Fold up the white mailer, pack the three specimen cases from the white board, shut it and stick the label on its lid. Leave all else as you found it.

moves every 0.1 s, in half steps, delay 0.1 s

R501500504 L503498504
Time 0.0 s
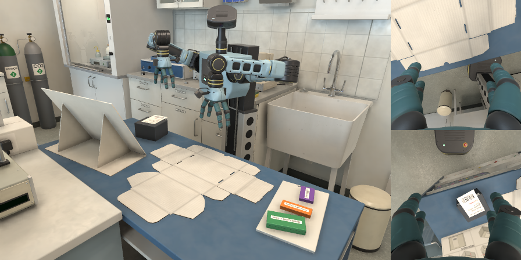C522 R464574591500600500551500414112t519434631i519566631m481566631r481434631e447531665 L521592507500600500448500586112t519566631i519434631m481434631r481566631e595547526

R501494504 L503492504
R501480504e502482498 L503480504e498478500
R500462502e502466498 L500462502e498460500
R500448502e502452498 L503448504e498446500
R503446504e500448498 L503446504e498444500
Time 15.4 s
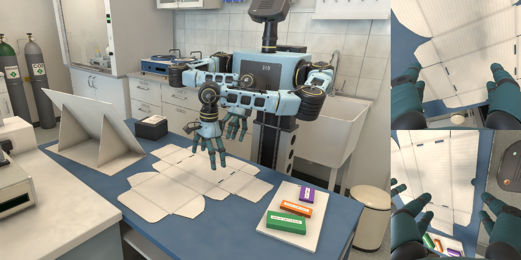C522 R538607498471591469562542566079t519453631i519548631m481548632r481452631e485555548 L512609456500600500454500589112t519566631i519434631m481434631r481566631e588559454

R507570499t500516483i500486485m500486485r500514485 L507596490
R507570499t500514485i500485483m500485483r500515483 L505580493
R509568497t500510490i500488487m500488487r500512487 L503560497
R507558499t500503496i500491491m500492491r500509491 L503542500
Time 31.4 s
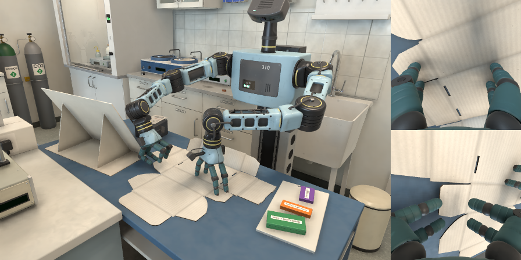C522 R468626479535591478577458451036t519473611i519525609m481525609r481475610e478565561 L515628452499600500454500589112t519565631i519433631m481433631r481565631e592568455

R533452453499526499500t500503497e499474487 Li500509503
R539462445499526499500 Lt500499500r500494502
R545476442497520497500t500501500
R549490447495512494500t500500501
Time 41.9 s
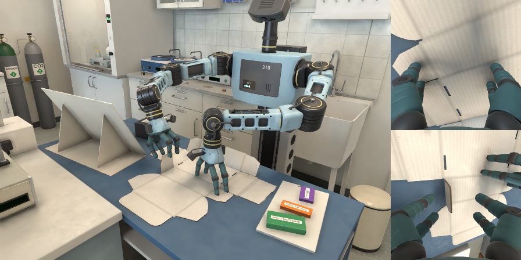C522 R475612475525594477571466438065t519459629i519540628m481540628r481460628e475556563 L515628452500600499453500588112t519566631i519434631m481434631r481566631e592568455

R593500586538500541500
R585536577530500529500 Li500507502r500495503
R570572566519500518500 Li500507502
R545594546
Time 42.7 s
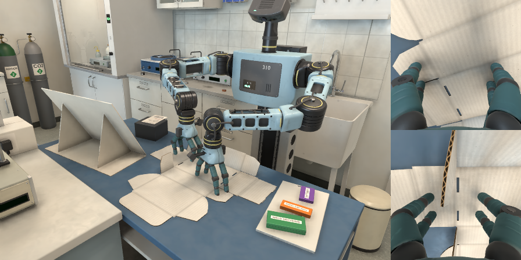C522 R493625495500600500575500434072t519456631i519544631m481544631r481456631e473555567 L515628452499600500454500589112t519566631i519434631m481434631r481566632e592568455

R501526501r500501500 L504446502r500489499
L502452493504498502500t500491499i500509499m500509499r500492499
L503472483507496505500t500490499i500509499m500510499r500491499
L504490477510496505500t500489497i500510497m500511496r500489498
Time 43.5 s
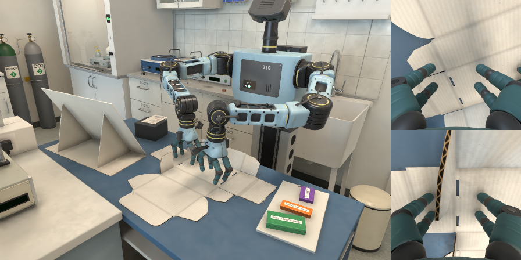C522 R494627495500600500575500434072t518455631i519543631m481543631r481455631e473556566 L516620449496600506452493587059t518536622i519462624m481463623r481540625e594566453

Ri500502501r500504501 L507502475511496506500t500497496i500508491m500504495r500491490
L508502476510496507500t500498497i500503496m500502497r500497496
L507500475510494507500t500498498i500502497m500502497r500498497
L507500475510494507500t500497498i500504498m500504498r500496498
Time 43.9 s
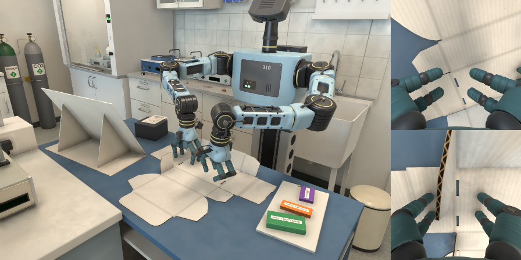C522 R494627495500600500575500434072t518456631i519544631m481543631r481455631e473556566 L518620445493599512450486586037t518527611i519474611m481473612r481526611e597567452

Rt500501501r500504501 L507502475511494506500t500492496i500512494m500512494r500488494
L507502475511496506500t501500500i500499500m500500499r500500499
Rm500502500r500505500 L507502475511496506500t500502501i500497501r500503501
L507502475511496506500
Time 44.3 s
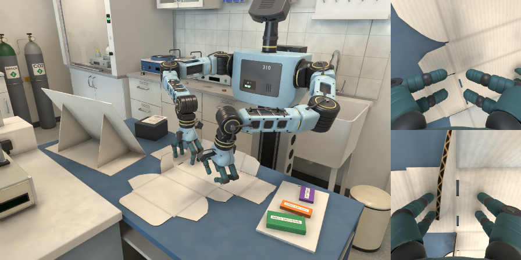C522 R494627495500600500575500434072t518456631i519544631m481543631r481455631e473556566 L519620442488598517448479583024t519521608i519481607m481480608r481519607e599567451

Rm500503500 L507502478512496508500
Rr500505500 L505502476512496508500e509498497
L505502476510494507500
Ri500502500 L507502475510494507500
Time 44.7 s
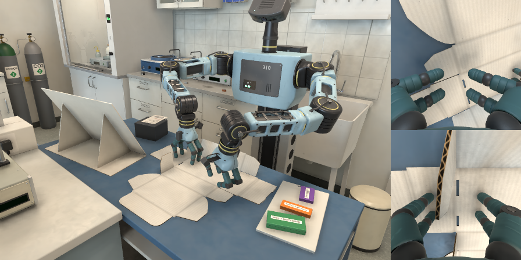C522 R494627495500600500575500434072t518456631i519544631m481544631r481456631e473556566 L520620438484596523448472580033t518525609i519476609m481475609r481524610e600568451

L507504475510494507500
L507506475511496506500
Ri500503501m500503501 L505506476511496506500
Rr500503500 L507508478511496506500
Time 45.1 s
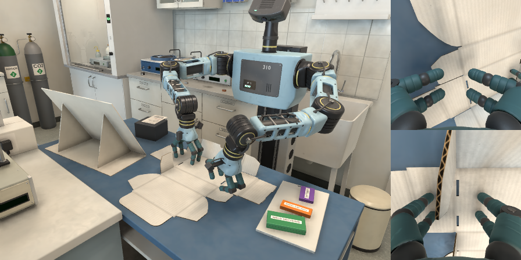C522 R494627495500600500575500434072t518456631i519544631m481544631r481457631e473556566 L521621434480594528446466577033t518525609i519476609m481475609r481524610e601568451

L507512478511496506500
Rr500502501 L506520480508496506500
Rt501501500 L505528485
Rr500501500 L502528490503498503500
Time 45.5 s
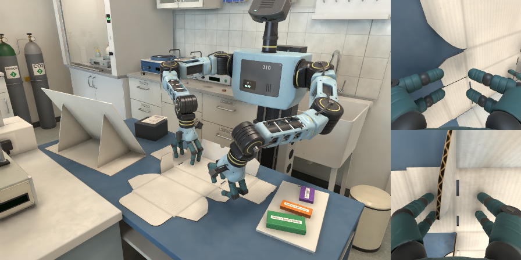C522 R494627495500600500575500434072t518456631i519544631m481544631r481458631e473556566 L522622431476591533446459574033t518525609i519476609m481475609r481524610e601569451

Ri500503500r500500501 L499524496
Rm500504500 L499516499
hold
Rt500501500r500499500
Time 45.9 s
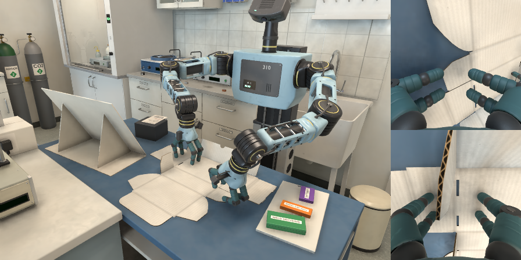C522 R494627495500600500575500434072t519456631i519544631m481544631r481458631e473556567 L522626430474591534446458573033t518525609i519476609m481475609r481524610e601570452

hold
L499502499
Ri500504500r500498501
hold
Rr500497501 L497504500
L497518500501500499500
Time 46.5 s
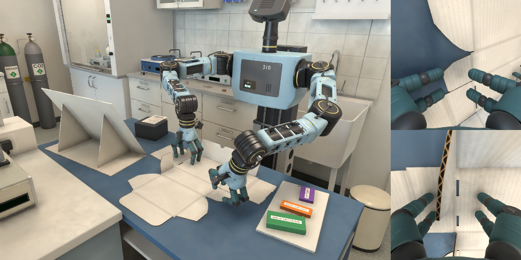C522 R494627495500600499575500434072t519456631i519544631m481544631r481458631e473556567 L522626430474591534446458573033t518525609i519476609m481475609r481524610e601571452

Rt499502501m500505500 L494534500
Rr500496501 L491532503
L487520507
L483508511
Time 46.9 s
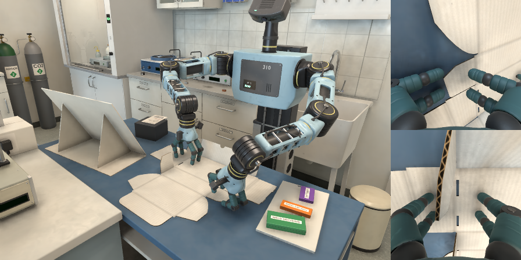C522 R494627495500600500575500434072t519456631i519544631m481544631r481458631e473556567 L522630430475590534446457572033t518525609i519476609m481475609r481524610e599572453

Rr500495501 L481504515
Ri500504501 L485502511
L488498508
Rr500495500 L488492508
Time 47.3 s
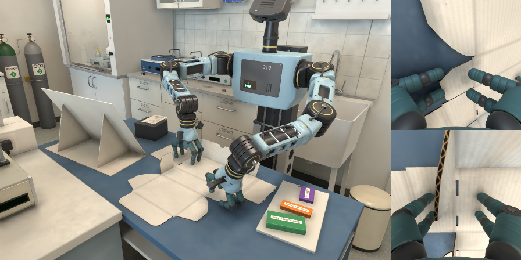C522 R494627494499600500575500434071t518455631i519542631m481545631r481457631e473556566 L520631431475591534446458573033t518525609i519476609m481475610r481524610e597572454

Ri500506500 L487482509
Rt500503500i500499500m500496500r500503500 L484470512
Rt500507500i500493500m500489500r500509500 L480458516m500502498
Rt500509500i500488500m500484500r500514500 L474452524m500503497
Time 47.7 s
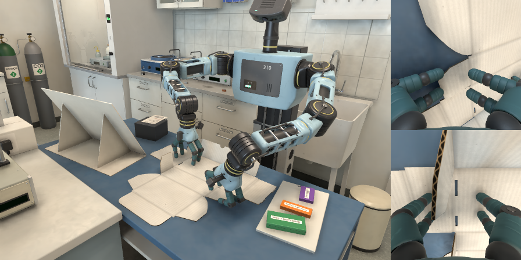C522 R494627494500600500575500434071t518455631i519541630m481547631r481455631e473556566 L519628431475591534446458573033t518525609i519476609m481472612r481524610e597571453

Ri500490500m500485500r500514500 L465450533m500504497
R497526506i500493500m500488500r500512500 L456454541504500502500m500504496
Rt500505500i500497500m500493500r500507500 L453458541507500505500m500502498
Rt500502501i500499501m500497501r500503501 L453470541512500508500m500500501
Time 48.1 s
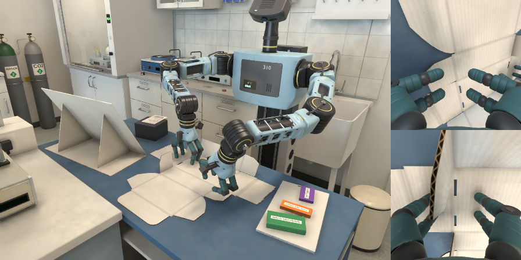C522 R494627495500600500575500434063t518459631i519539630m481541631r481460631e473556566 L514620436475590535446457573033t518525609i519476609m481476609r481524610e595569453

Rt500500501i500500501m500498501r500501501 L455482539517500512500m500499501
Rt500499501i500501501m500499501r500500501 L455500539519500515500
Rt500499500i500502500m500500501 L461510534519500515500
Rt500499500i500503500m500501500r500499500 L472514523515498510500
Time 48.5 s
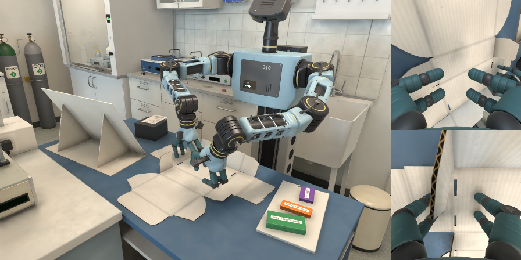C522 R494627495500600500575500434063t518459631i519538631m481541631r481459631e473556566 L507617443469585542449448569033t518525609i519476609m481475609r481525610e591569455

hold
Rt500498500m500502500
Ri500504501m500502501
Rr500498501
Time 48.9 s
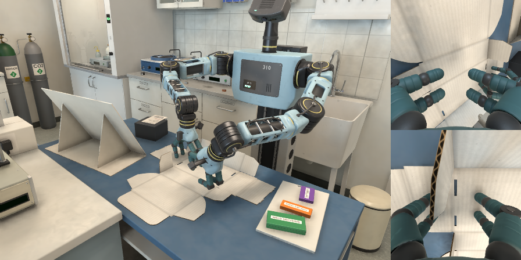C522 R494628495500600500575500434064t518459630i519538630m481541630r481459630e473556566 L504618445466582546451442565033t518525609i519476609m481475609r481525610e589570457

hold
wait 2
L496504498
hold
L496504498
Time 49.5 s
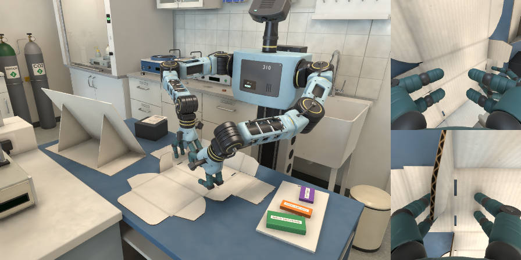C522 R494627495500600499575500434064t518459630i519538630m481541631r481459631e473556566 L504619445466582546451442565033t518525609i519476609m481475609r481525610e589570457

hold
hold
hold
L524502475490504495500e513488488
L551504450482506489500e526486478
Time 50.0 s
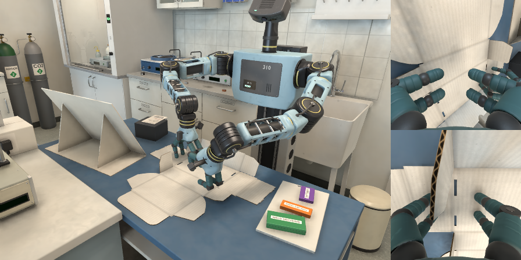C522 R494627495500600499575500434064t518459630i519538630m481541631r481459631e473556566 L504619445466582546451443565033t518525609i519476609m481475609r481525610e589570457

L573512429478506485500e542484475
L581524425479502484500
L567538437483502488500
L548548455489500491500
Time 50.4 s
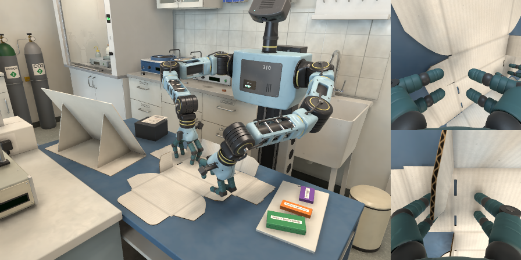C522 R494627495500600499575500434064t518459630i519538630m481541631r481459631e473556566 L515621434473589537449454572033t518525609i519476609m481475609r481525610e594568454

L526554476
L509554489
L497538500
L488522508
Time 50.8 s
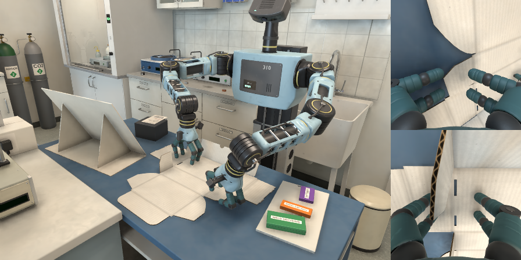C522 R494627495500600499575500434064t518459630i519538630m481541631r481459631e473556567 L520629430475591535447458574033t518525609i519476609m481475609r481525610e596570453

L484508512
L481502515
L484500515
L487496512
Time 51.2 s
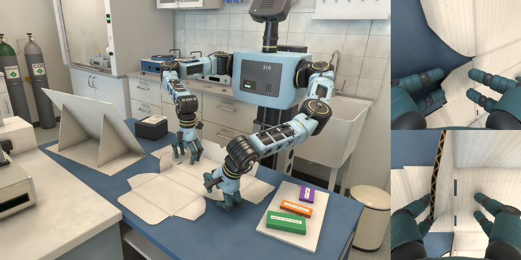C522 R494627494500600499575500434064t518458630i519538630m481541631r481459631e473556566 L518631431476591534447458574033t518525609i519476609m481475609r481525610e594571455

L488490511
L485482511
L482470513
L480462516m500502498
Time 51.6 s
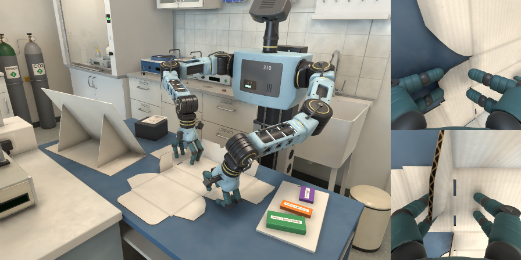C522 R494627494500600499575500434064t518458630i519537630m481540631r481458631e473556567 L518629432476591534447458574033t518525609i519476609m481473611r481525610e594571454

L474454524m500503498
L465452533m500504497
L456456541504500504500
L450464546508500506500m500503497
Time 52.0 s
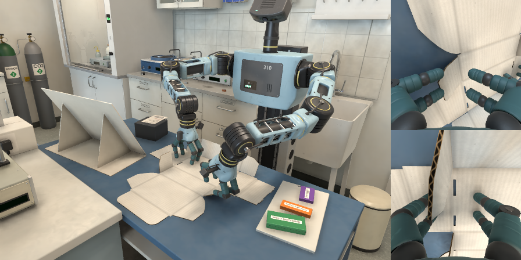C522 R494627494500600499575500433064t518457630i519537630m481540631r481458631e473556567 L515621434476591534447458574033t518525609i519476609m481475609r481525610e594568454

L447476549514500509500m500501500
L447488549517500512500m500499503
L452500542519500515500m500498503
L460510537519500515500m500498503
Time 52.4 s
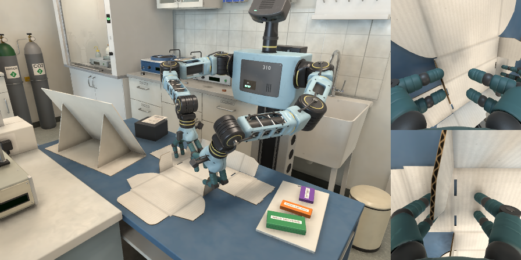C522 R494627495500600499575500433064t518459630i519538630m481541631r481459631e473556567 L507617441472587540450451571033t518525609i519476609m481477608r481525610e590567456

L472512523515500510500
hold
Lm500499501
hold
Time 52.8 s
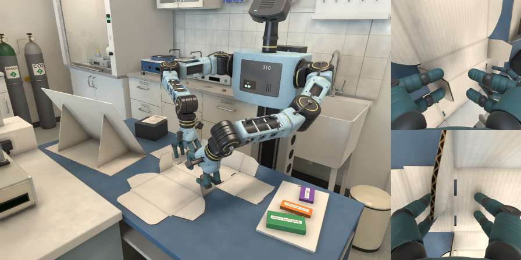C522 R494627495500600499575500433064t518459630i519538630m481541631r481459631e473556567 L503618445467582546453443567033t518525609i519476609m481475610r481525610e587569458

L499502501
hold
hold
L512492489497500497500
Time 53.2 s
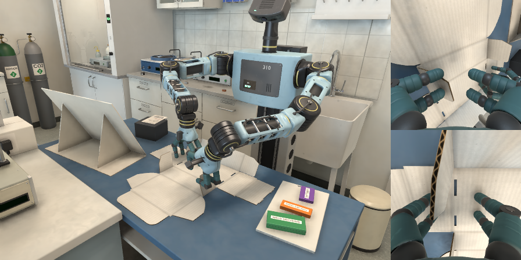C522 R494627495500600499575500433064t518459630i519538630m481541631r481459631e473556567 L503618445467582547453443567033t518525609i519476609m481475610r481525610e587569458

L524482475493500495500e525484483
L535484465490500493500
L543494461489498491500
L544510465499496484500
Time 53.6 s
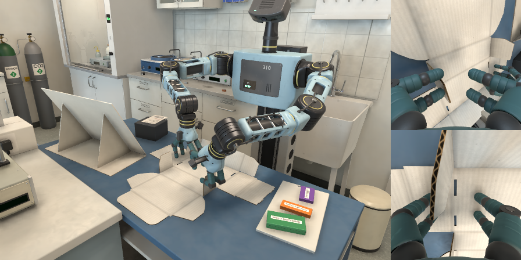C522 R494627495500600499575500433064t518459630i519538630m481541631r481459631e473556567 L507616442469585543451447569033t518525609i519476609m481474610r481525610e589568456

L545524472511492476500m500500499
L543534479521488472500
L540538485524488470500
L528538498518490478500
